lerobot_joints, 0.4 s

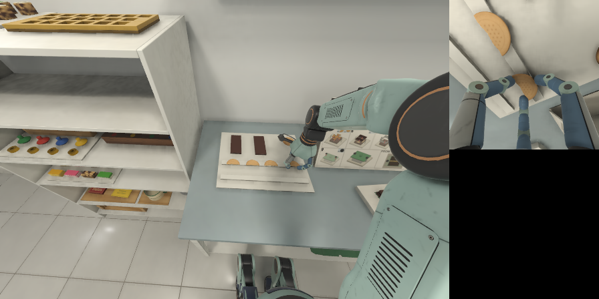R joints 7 18 103 2 48 51, 457 -56 855, 0 1 -100, 51 -86 0, 38, tips 0 -26 146, 25 14 147, -24 13 146. Torso joints 154. Base. Camera 59 216 1400, 64 5 -76, 8 -100 0
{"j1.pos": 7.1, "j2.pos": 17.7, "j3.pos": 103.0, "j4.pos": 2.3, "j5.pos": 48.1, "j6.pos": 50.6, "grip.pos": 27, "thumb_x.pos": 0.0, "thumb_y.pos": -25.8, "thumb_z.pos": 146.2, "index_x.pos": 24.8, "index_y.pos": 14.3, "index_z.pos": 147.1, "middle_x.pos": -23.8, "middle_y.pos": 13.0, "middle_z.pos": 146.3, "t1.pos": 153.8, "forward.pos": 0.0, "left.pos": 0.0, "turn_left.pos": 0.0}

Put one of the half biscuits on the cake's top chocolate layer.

{"j1.pos": 10.0, "j2.pos": 11.1, "j3.pos": 99.6, "j4.pos": 2.6, "j5.pos": 58.2, "j6.pos": 54.5, "grip.pos": 16, "thumb_x.pos": 0.0, "thumb_y.pos": -23.3, "thumb_z.pos": 145.5, "index_x.pos": 17.9, "index_y.pos": 10.4, "index_z.pos": 145.0, "middle_x.pos": -19.6, "middle_y.pos": 12.5, "middle_z.pos": 145.2, "t1.pos": 153.8, "forward.pos": 0.0, "left.pos": -0.1, "turn_left.pos": 0.0}
